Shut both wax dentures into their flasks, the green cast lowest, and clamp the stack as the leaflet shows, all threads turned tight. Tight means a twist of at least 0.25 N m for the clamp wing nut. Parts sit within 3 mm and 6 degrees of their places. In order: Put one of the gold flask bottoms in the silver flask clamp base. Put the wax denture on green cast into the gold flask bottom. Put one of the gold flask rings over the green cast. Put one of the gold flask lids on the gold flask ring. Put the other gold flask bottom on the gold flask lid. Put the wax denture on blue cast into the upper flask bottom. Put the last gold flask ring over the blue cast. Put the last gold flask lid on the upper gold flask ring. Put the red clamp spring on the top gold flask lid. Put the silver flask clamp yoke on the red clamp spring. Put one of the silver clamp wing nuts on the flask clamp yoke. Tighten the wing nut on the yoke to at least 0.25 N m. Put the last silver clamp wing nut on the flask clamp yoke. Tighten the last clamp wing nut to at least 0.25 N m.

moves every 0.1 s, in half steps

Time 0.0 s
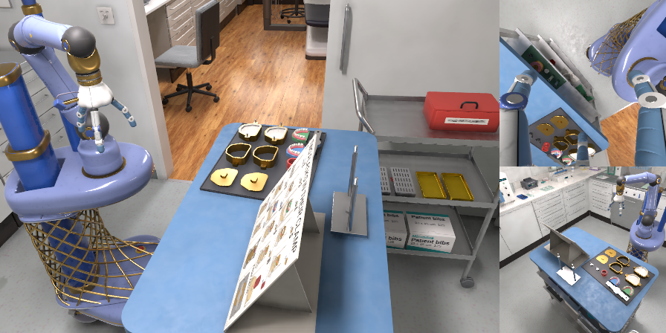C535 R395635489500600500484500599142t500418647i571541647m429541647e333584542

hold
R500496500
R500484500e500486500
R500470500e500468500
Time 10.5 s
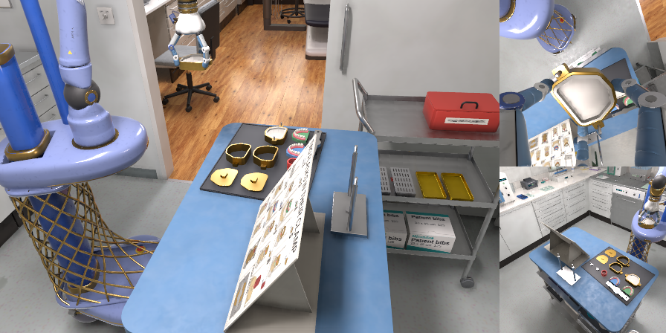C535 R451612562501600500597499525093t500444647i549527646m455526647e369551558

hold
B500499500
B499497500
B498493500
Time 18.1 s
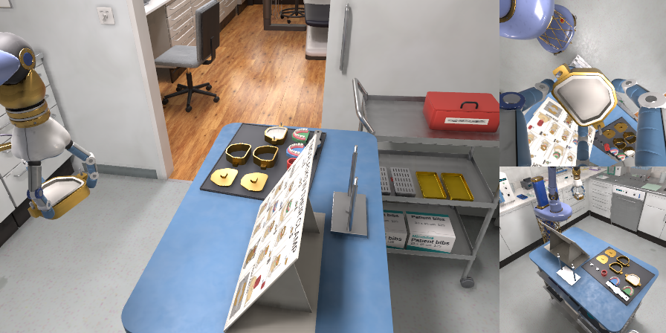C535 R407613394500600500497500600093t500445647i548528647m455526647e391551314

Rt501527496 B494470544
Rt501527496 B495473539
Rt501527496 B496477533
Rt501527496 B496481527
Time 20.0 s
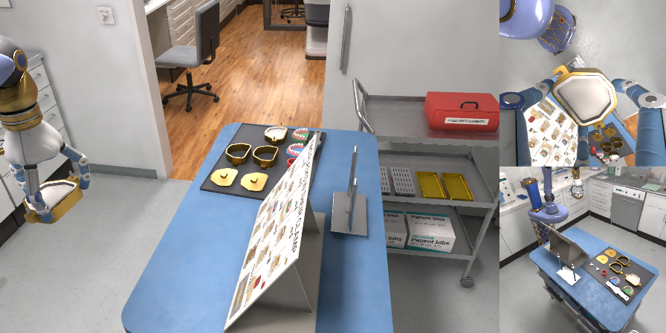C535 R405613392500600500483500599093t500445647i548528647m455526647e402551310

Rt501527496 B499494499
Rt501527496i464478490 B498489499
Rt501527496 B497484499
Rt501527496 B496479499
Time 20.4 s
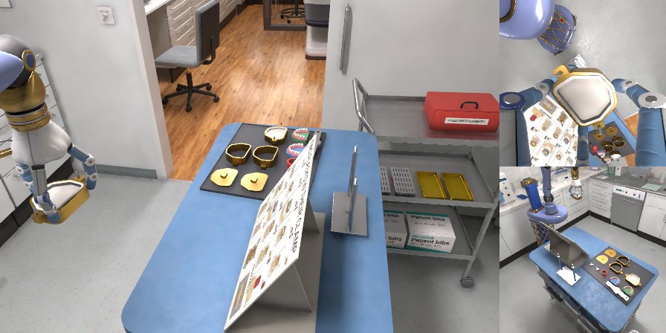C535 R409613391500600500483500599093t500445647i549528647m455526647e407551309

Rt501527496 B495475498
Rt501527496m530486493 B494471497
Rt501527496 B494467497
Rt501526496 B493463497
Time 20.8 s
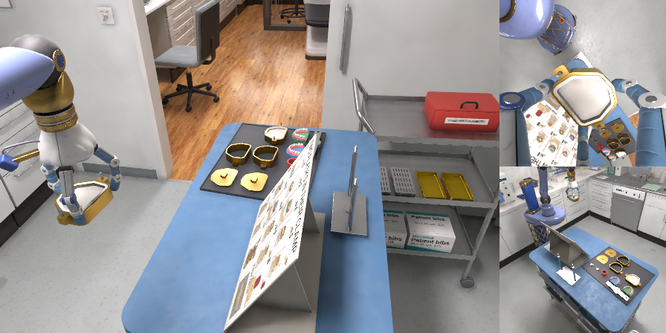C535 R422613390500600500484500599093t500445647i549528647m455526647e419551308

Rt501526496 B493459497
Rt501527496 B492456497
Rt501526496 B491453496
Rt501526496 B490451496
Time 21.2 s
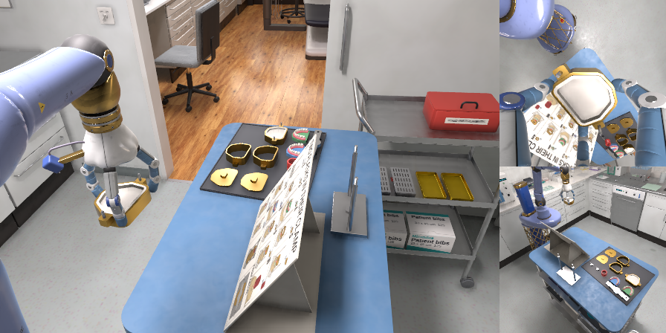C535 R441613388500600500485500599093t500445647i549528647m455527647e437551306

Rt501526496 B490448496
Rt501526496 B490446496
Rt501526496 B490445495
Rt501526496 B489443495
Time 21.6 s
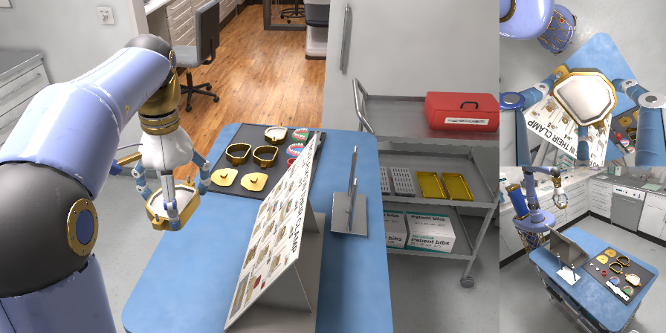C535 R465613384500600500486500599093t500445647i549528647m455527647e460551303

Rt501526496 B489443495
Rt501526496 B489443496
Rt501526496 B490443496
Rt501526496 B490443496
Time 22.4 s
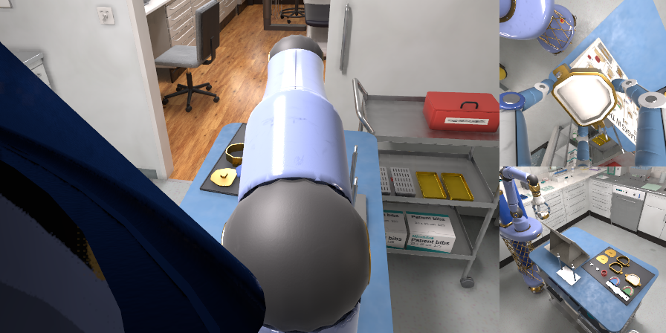C535 R515613377500600500489500599093t500445647i549528647m455527647e507551295

Rt501526496 B491452496
Rt501526496 B492455496
Rt501526496 B492458497
Rt501526496 B493461497
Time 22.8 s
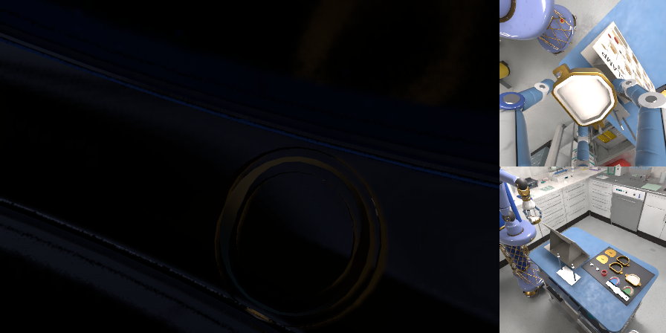C535 R535613374500600500490500599093t500445647i549528647m455527647e527551292

Rt501526496 B493465497
Rt501526496 B494469497
Rt501526496 B495473498
Rt501526496 B496478499
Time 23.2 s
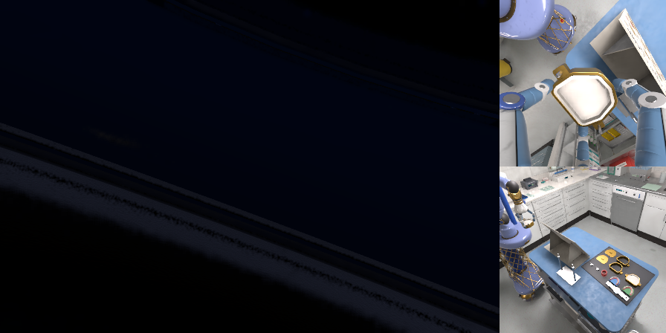C535 R549613371500600500490500600093t500445647i549528647m455527647e540551289

Rt501526496 B497482499
Rt501526496 B498487499
Rt501526496 B498492499
Rt501526496 B499496500
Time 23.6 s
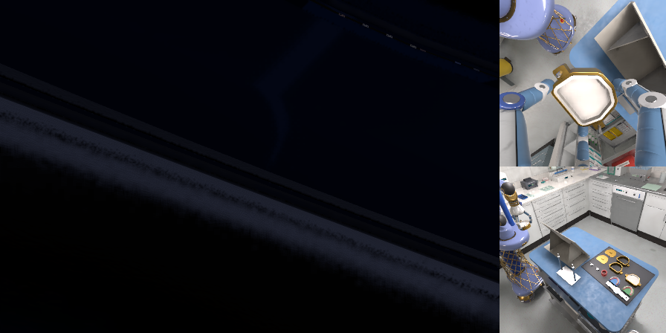C535 R556613370500600500491500600093t500445647i549528647m455527647e546551288

Rt501526497 B500496504
Rt501526497 B500491512
Rt501526496 B499483523
Rt501526496 B499476533
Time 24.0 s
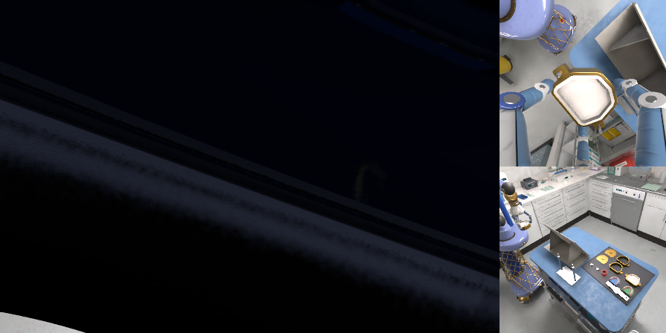C535 R555613370500600500487500599093t500445647i549528647m455527647e549551288

Rt501526496 B499469542
Rt501526497 B500463550
Rt501526497 B500457558
Rt501526496 B500453564
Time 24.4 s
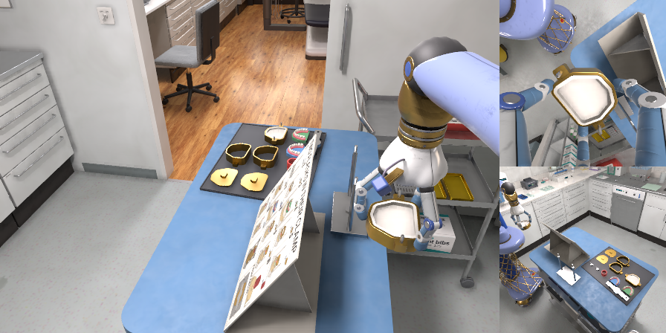C535 R555613369500600500474500596093t500445647i549528647m455527647e560551288

Rt501526496 B500448570
Rt501526496 B501445575
Rt501526497 B501443577
Rt501526497 B501442579
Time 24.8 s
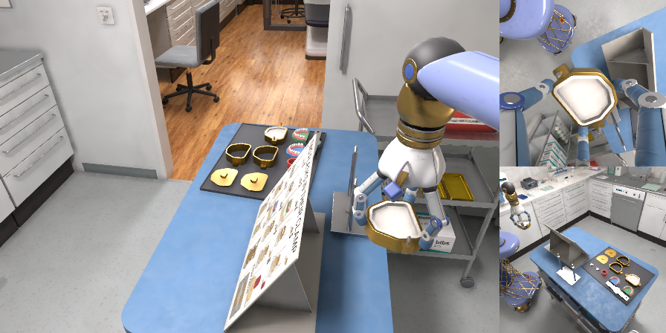C535 R554613369500600500454500589093t500445647i549528647m455527647e576551290

Rt501526496 B501442578
Rt501526496 B501443577
Rt501526496 B500446573
Rt501526496 B500449570
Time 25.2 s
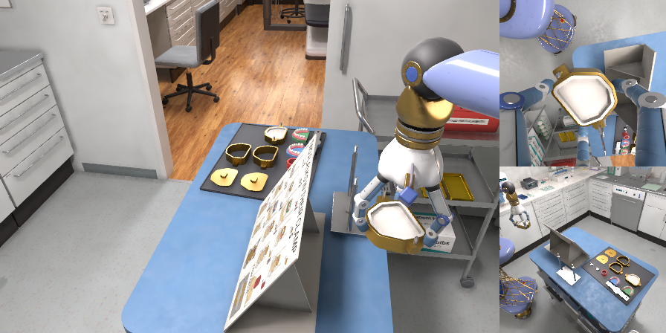C535 R553613368500600500435500576093t500445647i549528647m455527647e592551296

Rt501526497 B500452564
Rt501526497 B500457557
Rt501526497 B499463550
Rt501526496 B499470541
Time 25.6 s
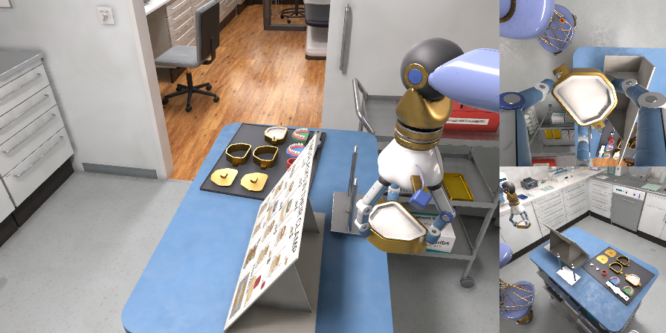C535 R553613368500600500423500564093t500445647i549528647m455527647e604551303

Rt501526496 B500477531
Rt501526496 B500484522
Rt501526496 B500492511
Rt501526497
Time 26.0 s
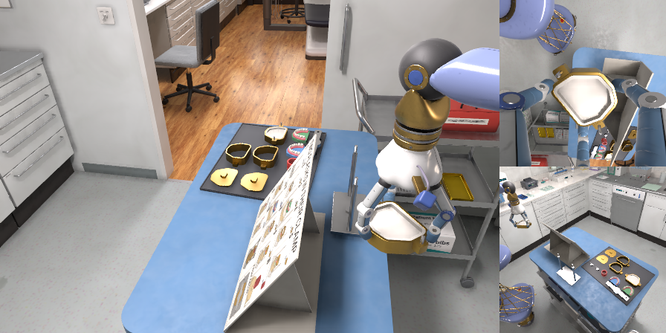C535 R553613368500600500419500559093t500445647i549528647m455527647e608551307

Rt501526497
Rt501526497
Rt501526497
Rt501526496
Rt501526496
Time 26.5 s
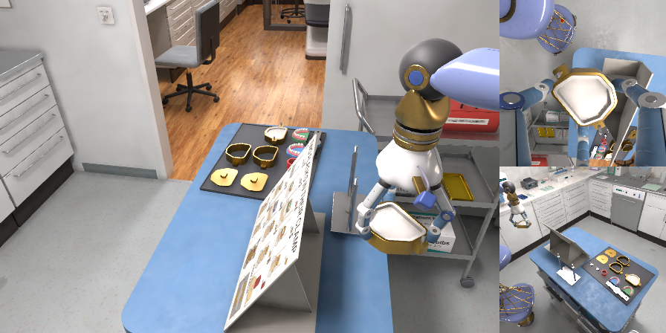C535 R553613367500600500419500559093t500445647i549528647m455527647e608551307

Rt501526496
Rt501526496
Rt501526497
Rt501526497
Rt501526497
Rt501526497 B501497501
Rt501526496 B503492503
Rt501526496 B505486506
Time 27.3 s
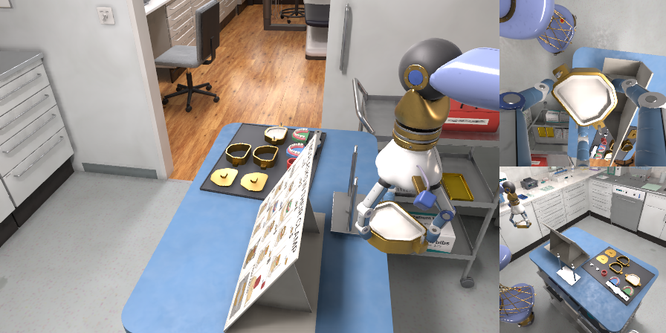C535 R553613368500600500419500559093t500444647i549528647m455527647e608551308

Rt501526496 B506480508
Rt501526496 B508474510
Rt501526497 B510469511
Rt501526497 B513464514
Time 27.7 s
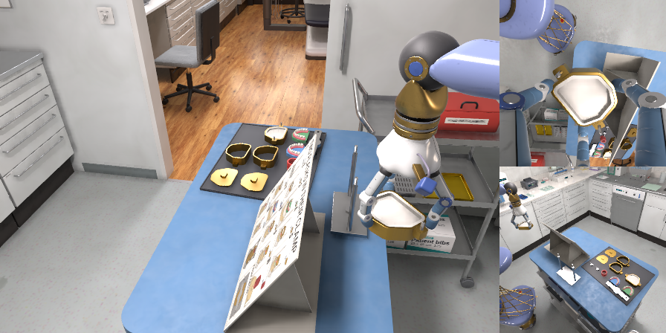C535 R555613376500600500417500556093t500445647i549528647m455527647e612551317

Rt501526497 B514459516
Rt501526497 B516455518
Rt501526497 B517451519
Rt501526496i463478490 B519445521
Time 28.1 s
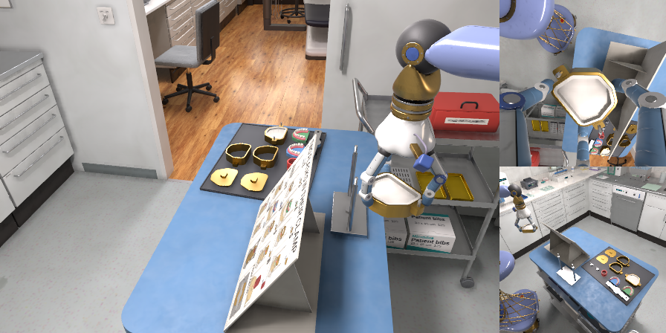C535 R558613390500600500415500552093t500444647i549528647m455527647e618551334

Rt501526496 B520441523
Rt501526496 B522438524
Rt501526496 B523437525
Rt501526497 B524434526
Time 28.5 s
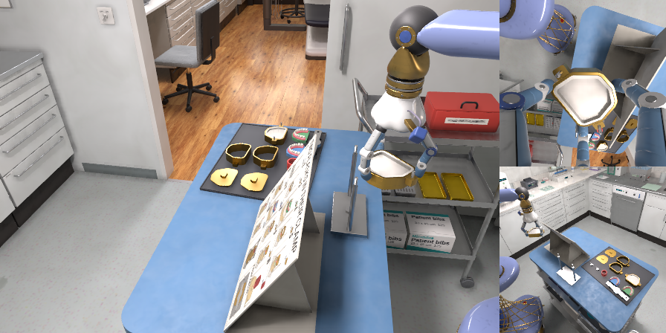C535 R561613410500600500411500546093t500445647i549528647m455527647e625551358

Rt501526497 B524431527
Rt501526497 B525428527
Rt501526497 B526428528
Rt501526497 B526427528
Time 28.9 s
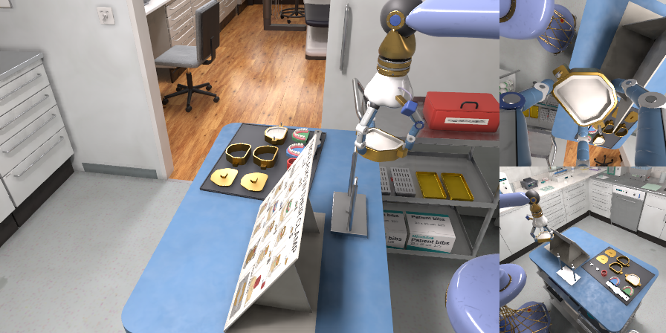C535 R564613433500600500408500539093t500444647i549528647m455527647e631551386

Rt501526496 B526427529
Rt501526497 B526428528
Rt501526496 B526428528
Rt501526496 B525428528
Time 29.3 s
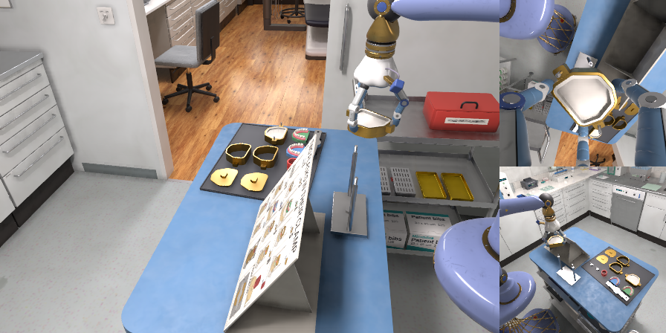C535 R563613456500600500405500531093t500444647i549528647m455527647e635551416

Rt501526497 B524430527
Rt501526497 B524433526
Rt501526497 B523435525
Rt501526497 B522438524
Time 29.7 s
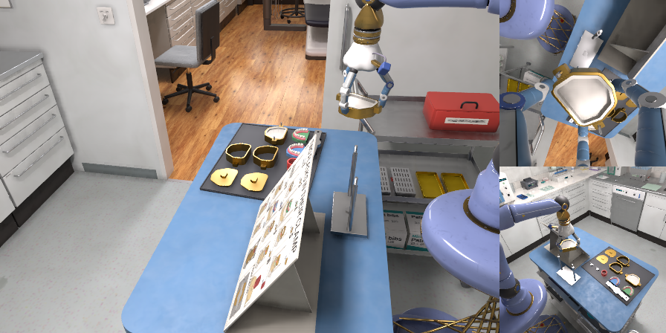C535 R562613479500600500403500524093t500445647i549528647m455527647e636551444

Rt501526497 B521441523
Rt501526496 B520444522
Rt501526496 B518448520
Rt501526496 B517452519
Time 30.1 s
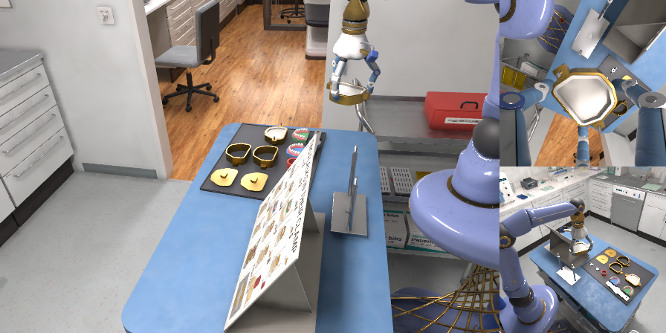C535 R559613497500600500402500518093t500444647i549528647m455527647e635551467

Rt501526497 B515457517
Rt501526497 B513461515
Rt501526497 B511467513
Rt501526497 B509472511
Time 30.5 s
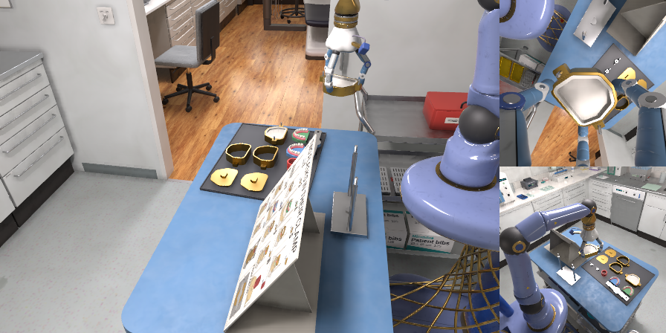C535 R557613510500600500401500513093t500445647i549528647m455527647e634551483

Rt501526497 B507478508
Rt501526497 B506483506
Rt501526496 B504489504
Rt501526496
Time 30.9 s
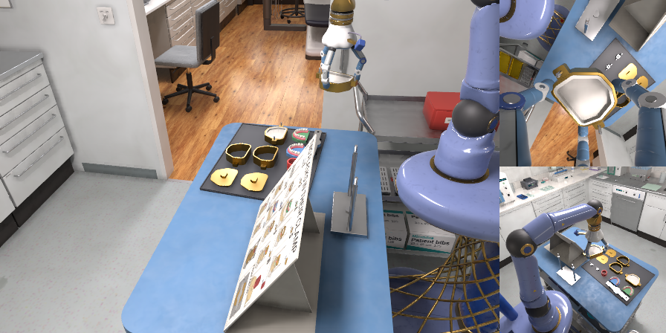C535 R555613516500600500401500511093t500444647i549528647m455527647e633551490

Rt501526496
Rt501526497
Rt501526497
Rt501526497
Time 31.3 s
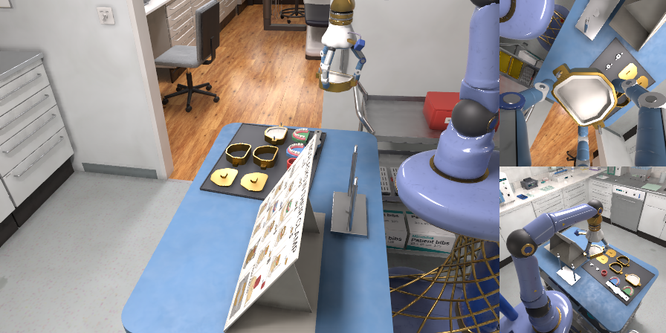C535 R555613516500600500401500511093t500445647i549528647m455527647e633551490

Rt501526497
Rt501526497
Rt501526497
Rt501526496
Rt501526496
Rt501526496
R501498498t501526497
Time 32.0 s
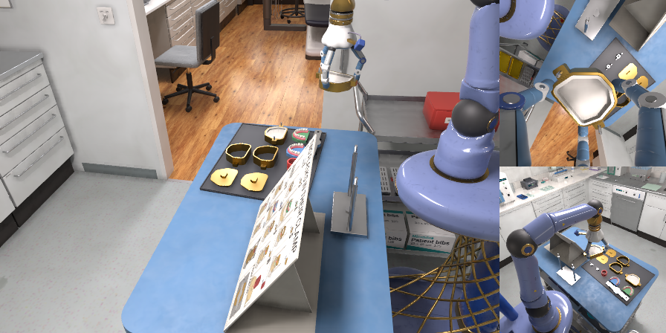C535 R556613516500600500401500511093t500445647i549528647m455527647e633551490

R503500492500504500500t501526497
R506504483500508500500t501526497
R511508471500514500500t501526497
R515514457499524502500t501526497
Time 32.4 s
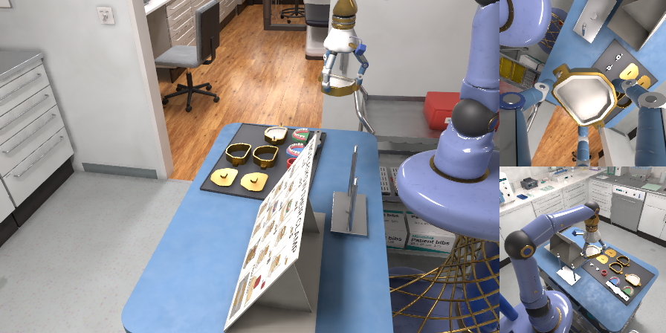C535 R557615511500600500402500519093t500445647i549528647m455527647e636550491

R518520441499538502500t501526497m529487493
R522526427500552500500t501526497
R526530415500566500500t501526496
R530532410497576501500t501526496
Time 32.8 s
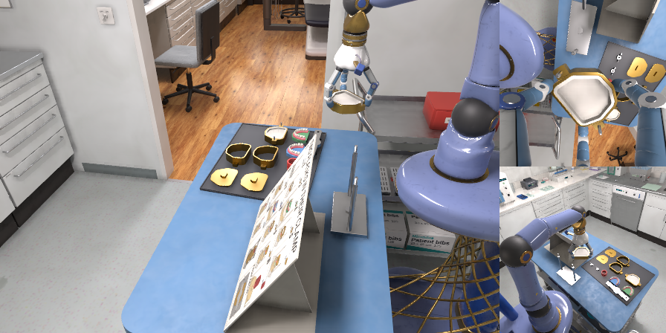C535 R561620497500600501414499551093t500445647i548528647m455527647e643550494

R530532410497578501500t501526496
R529532412497574501500t501526497
R525530417498566499500t501526497m530486493
R524524428498554499500t501526497
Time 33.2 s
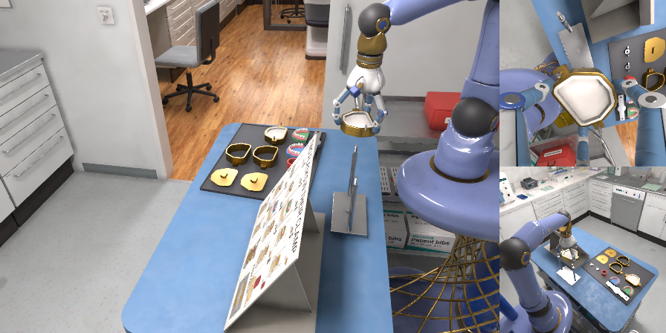C535 R568629477500600501455499590093t500445647i548528647m455527647e646550495

R519520443499538502500t501526497
R514514459499524502500t501526496
R510506473497514501500t501526496
R505502484498506499500t501526496
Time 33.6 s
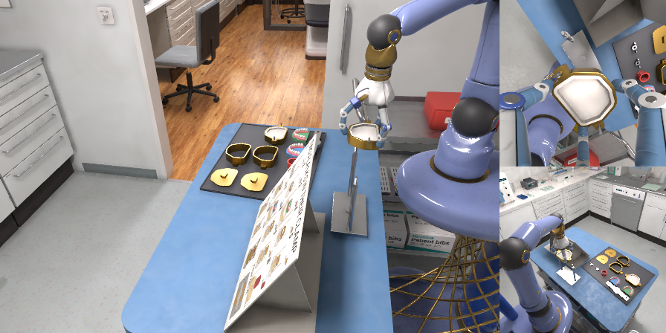C535 R570632469499600500471500596093t500445647i548528647m455527647e646549494

R503498492t501526496
Rt501526497
Rt501526497
Rt501526497
Rt501526496i464478490
Rt501526496
R498500499t501526496
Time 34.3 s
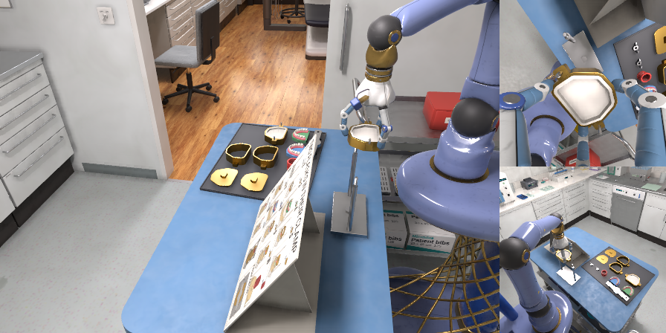C535 R570632469500600500471500596093t500445647i548528647m455527647e646549494

R493508493t501526496
R484520483t501526497
R476534474t501526497
R477550472t501526497
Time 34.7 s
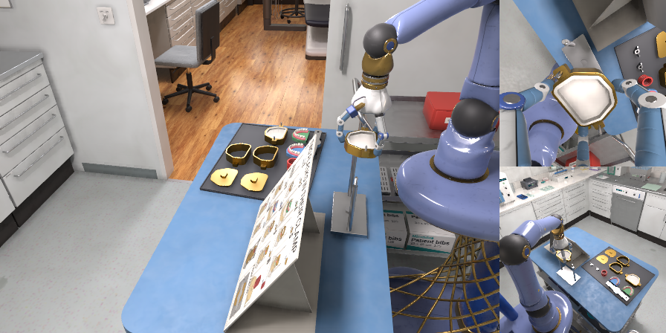C535 R567637465500600500471500596093t500445647i548528647m455527647e642550490

R485572482499502502500t501526497
R494590494t501526496
R500600500t501526496
R500600500t501526496
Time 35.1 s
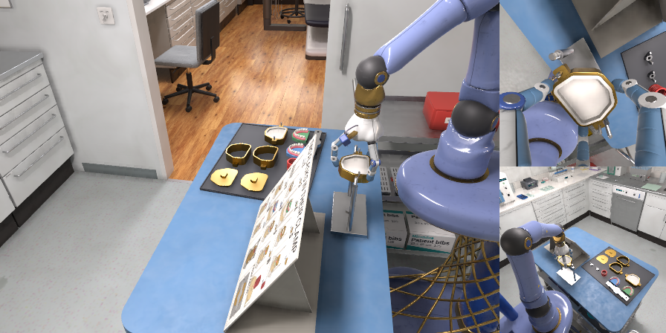C535 R565652463500600500472500596093t500445647i548528647m455527647e633551483

R500600500t501526497e454516453
R499594502t501526497e452520452
R502582501t501526497e454520460
R502564501t501526496e460518473
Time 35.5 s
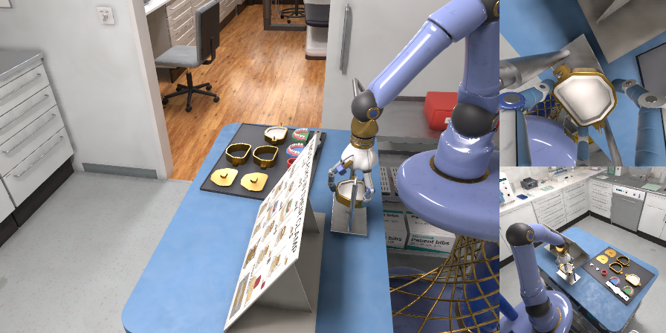C535 R565673463500600500472500596093t500445647i548528647m455527647e623555473

R501540503t501526496e473514483
R502522501t501526496e485508493
R500508500t501526496
R500502500t501526497
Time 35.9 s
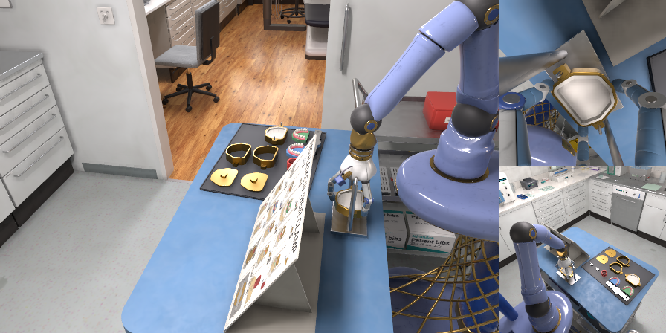C535 R565682463500600500472500596093t500445647i548528647m455527647e618557471

Rt501526497
R502498501t501526496
Rt501526496
Rt501526496
Rt501526497
Rt501526497
R500498500500498500500t501526496
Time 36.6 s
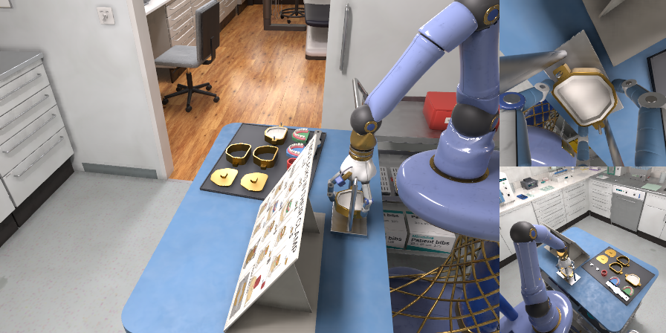C535 R565682463499600500472500596093t500445647i548528647m455527647e618557471

R501502503500496500500t501526496i464477490
R502504504t501526496
R502506504t501526496
R502506501t501526496
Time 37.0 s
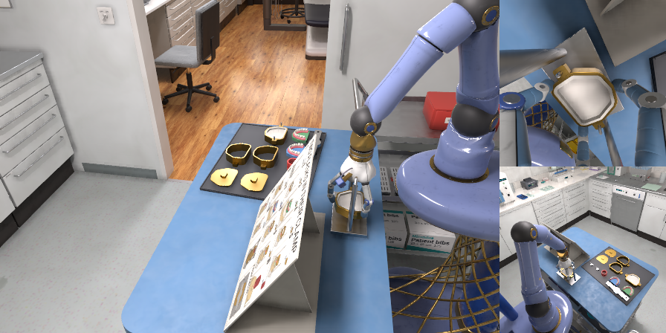C535 R566684464500600500470500595093t500445647i548528647m455527647e617558470

R500504500t501526496
Rt501526496
Rt501526497
Rt501526497
Rt501526496
Rt501526496
Rt501526496
R502498501t501526496
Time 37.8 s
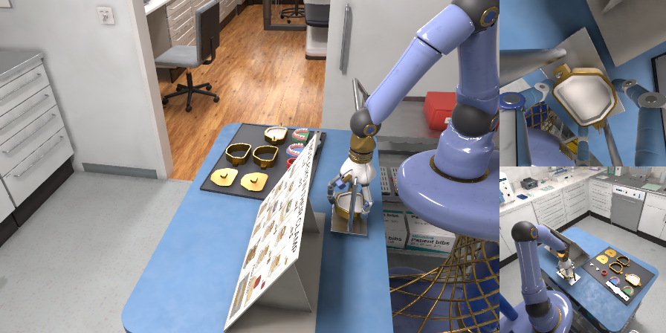C535 R565685464500600500470500595093t500445647i548528647m455527647e617558470

R502502501t501526496
R500506500t501526496
R500506500t501526497
R500506500t501526497
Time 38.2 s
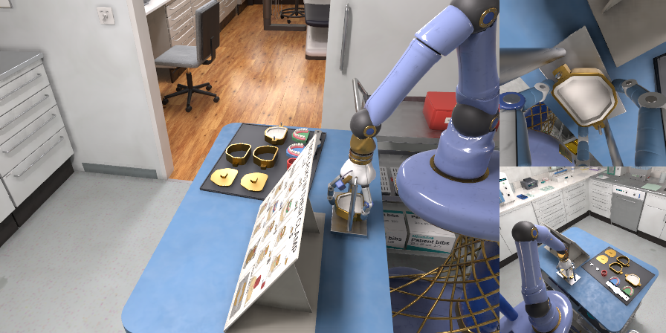C535 R566686464499600500470500595093t500445647i548528646m455527646e616558470

R500510500t501526497
Rt501526497
Rt501526497
Rt501526497
Rt501526497
R500506500t501526497
R502502501t501526497
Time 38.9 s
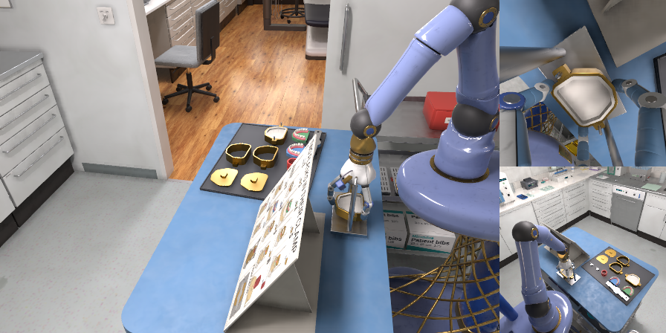C535 R566686464499600499470500595093t500445647i548528646m455527646e616558470

R502500501t501526497
Rt501526497
R499500502t501526496
Rt501526496
R497502501t501526496
R497502498t501526497
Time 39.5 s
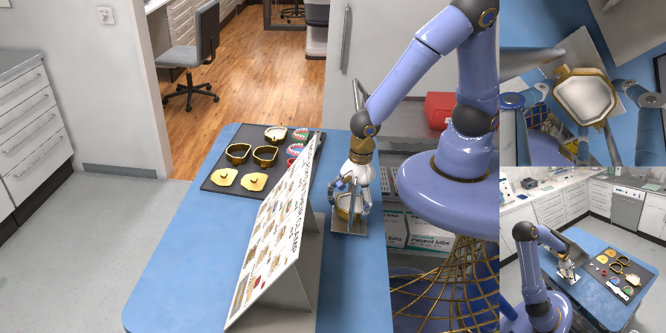C535 R566686464500600500470500595093t500445647i548528646m455527646e616558470

Rt501526497i463477490
R499502497t501526497i464478490
R500502496t501526497
R502502497t501526497
R503502499t501526497
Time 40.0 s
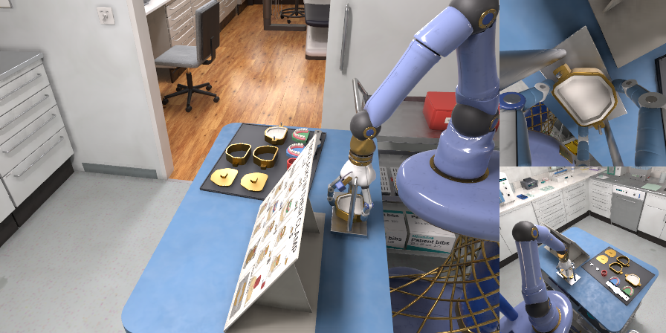C535 R566687463500600500470500595093t500445647i548528646m455527647e615559469

R503496502t501526496
R502496504t501526496
R499500502t501526496
R499502502t501526496
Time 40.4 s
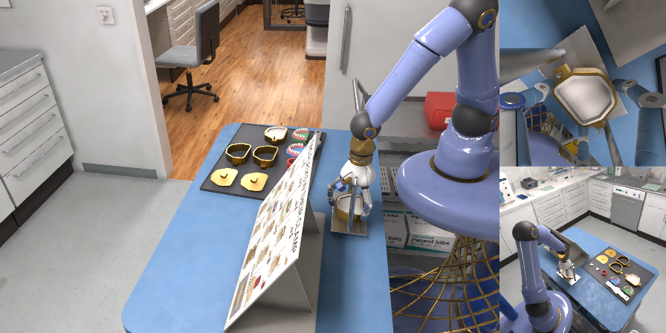C535 R566687464500600500470500595093t500445647i549528646m455527646e615559469

R500502500t501526496
R500498500t501526496
Rt501526496
Rt501526496
R500498500t501526496
